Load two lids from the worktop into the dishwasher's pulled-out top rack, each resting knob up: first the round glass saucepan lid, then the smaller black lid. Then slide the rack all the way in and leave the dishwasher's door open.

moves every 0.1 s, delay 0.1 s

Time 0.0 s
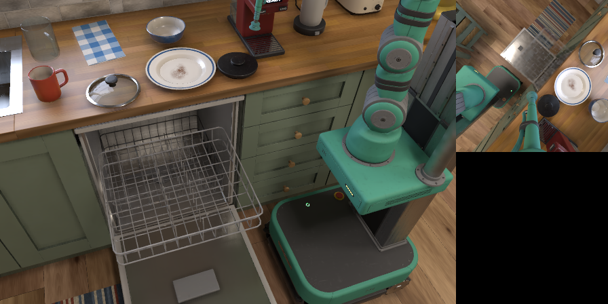C548 R526654508492600496406494534040e620597479

hold
R495502500502499504500
R486506501504498509500
R479508500506497514500
R475509501507497516500
R474509501508497517500
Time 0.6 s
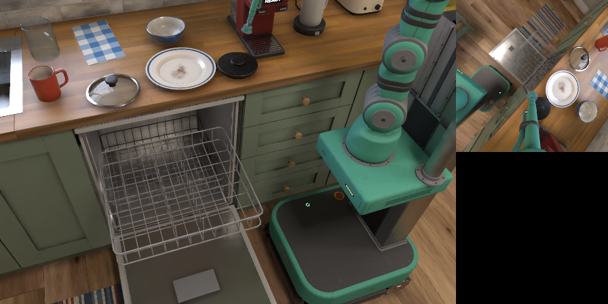C548 R519657509477597502407477530040e625597477

R474510501508497517500
R475510501507497518500
R474510501507496518500
R473510501508496517500
R472511501508497516500
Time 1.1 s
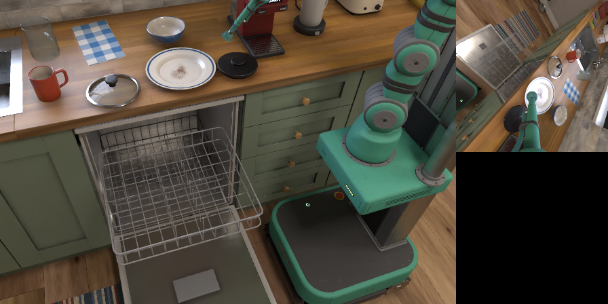C548 R504663509447584512418445519040e637598474

R466513501507496514500
R458516502505495510500
R452519503504495506500
R450520502504495503500
R449521501503496501500
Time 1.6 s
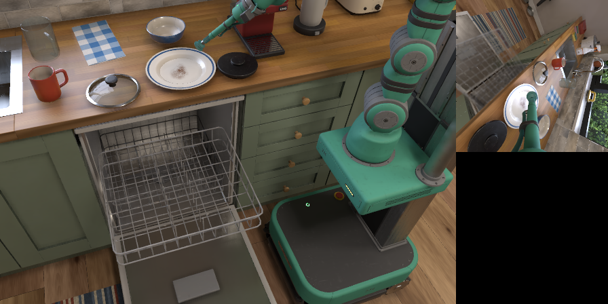C548 R482672509432571515428430506040e629597476

R449521502503496499500
R452520502502495496500
R457517501501495494500
R460517502501496492500
R463519502500496491500
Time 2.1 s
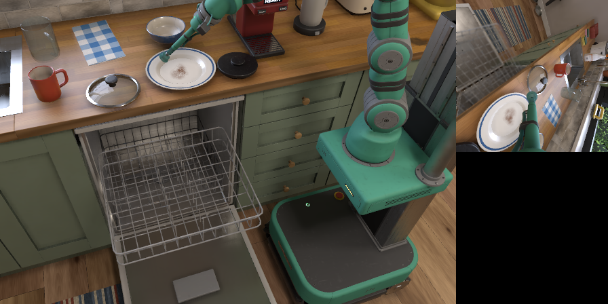C548 R456683510437577512423437497040e599601482

R465521502500496491500
R467523503500496491500
R470529502500496491500
R475530503500497492500
R483524502501498494500
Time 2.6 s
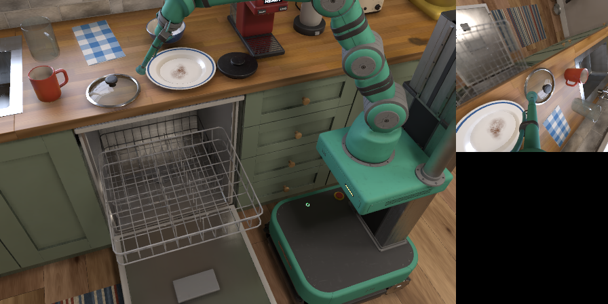C548 R437698511452588508412453491040e570614487

R491515501501498496500
hold
hold
R501498500
hold
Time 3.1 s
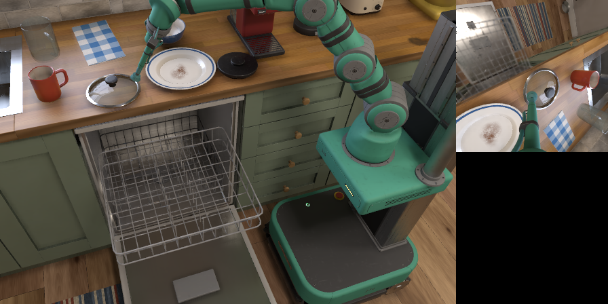C548 R433703511457590508410458489040e560622489

R499502501499500500460
R495509501
R491518502
R489523503
R489522503
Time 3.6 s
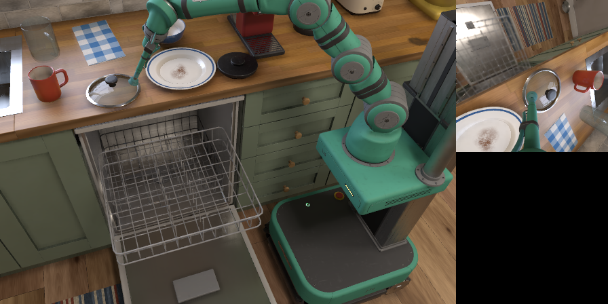C548 R430710512457590507410458489000e558624489

R492516502
R495511501
R496508501
R497506501
hold
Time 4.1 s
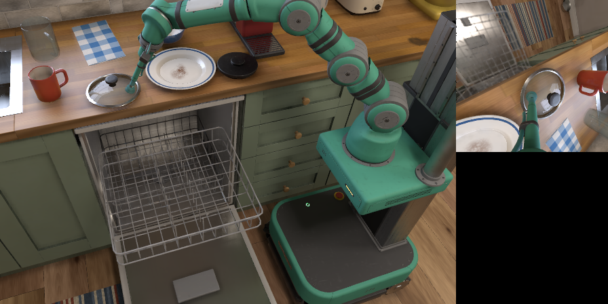C548 R426717513457590507410458489000e552630490

R499504501
hold
hold
R499493500501500501500
R499481499
R501466492
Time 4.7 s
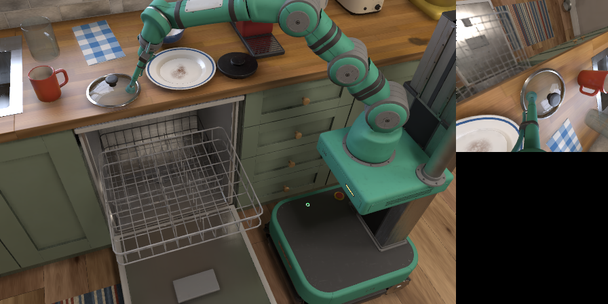C548 R427717513458590507409459490000e552631491

R505460482
R509470466
R513486454
R514495449
R514497449500500500500
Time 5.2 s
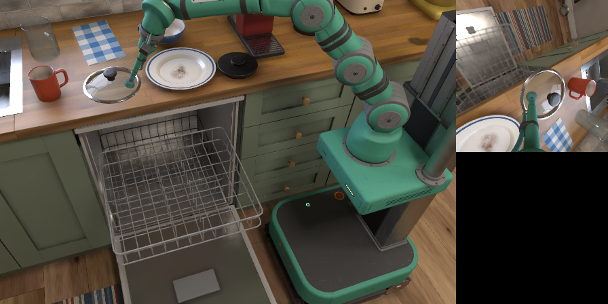C548 R431702499457590508410458489000e559623484

R515500449
R515505449
R514511451
R513519454
R511529459
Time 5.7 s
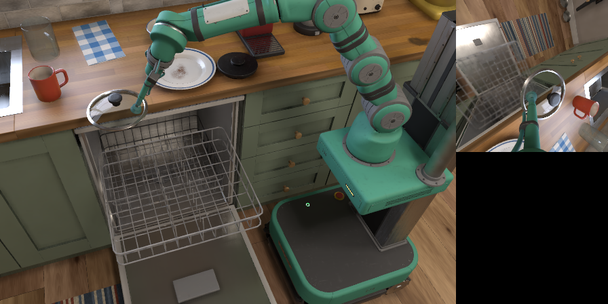C548 R440704470458590508410459489000e566616472

R509537466499500500500
R507544475
R505549483
R502552490500499500500
R500553495
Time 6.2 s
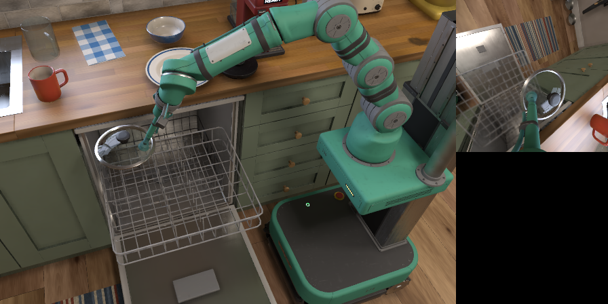C548 R446726453459591508409460490000e564619465

R499553498
R499553500
R499553500
R499553500
R499553500500500500500
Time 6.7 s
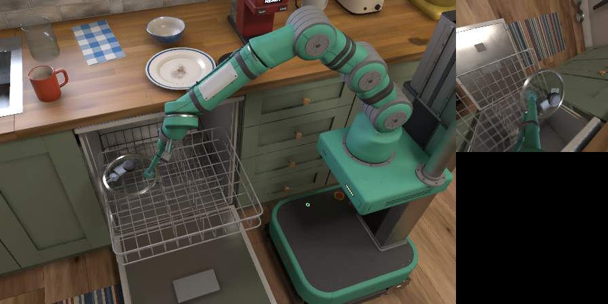C548 R446756452460591507409460489000e553630462

R499552501
R499550501
R500547500
R499537500
R499526501
